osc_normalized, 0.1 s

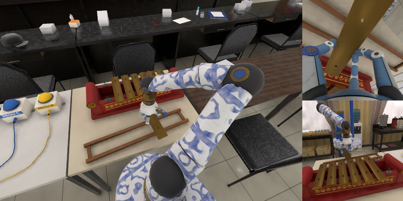R 357 -142 110, 0 1 -100, 19 98 1, 35, tips 0 -51 146, 6 12 141, -5 12 141. Base. Camera 3 105 754, 53 -39 -75, -59 -81 0

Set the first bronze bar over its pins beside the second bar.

[0.061, 0.024, 0.106, 0.005, -0.005, -0.025, 0.72, 0.000, 0.000, 0.000, 0.000, 0.000, 0.000, 0.000, 0.000, 0.000, 0.000, 0.000, 0.000]
